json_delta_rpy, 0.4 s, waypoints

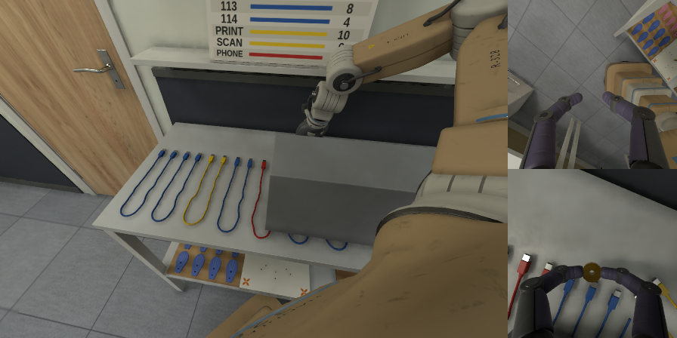R 407 -491 46, 28 -13 -95, -44 -90 -1, 20, tips 0 -19 129, 0 17 130. L 318 409 223, 0 0 -100, 0 -100 0, 30, tips 0 24 146, 0 -23 147. Base. Head -37 46. Camera 93 -48 480, 56 -41 -72, -60 -80 0

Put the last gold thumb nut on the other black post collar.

{"right": {"position": {"x": -14.1, "y": 6.6, "z": 12.3}, "rotation": {"roll": -1.2, "pitch": 1.2, "yaw": 4.0}, "grip": 0.04, "thumb": {"thumb_x": 0.0, "thumb_y": 5.3, "thumb_z": -3.0}, "index": {"index_x": 0.0, "index_y": -8.9, "index_z": -4.0}}, "left": {"position": {"x": 0.8, "y": -0.4, "z": -0.1}, "index": {"index_x": 0.0, "index_y": -0.3, "index_z": 0.1}}, "head": {"pan": 0.1, "tilt": -0.1}}
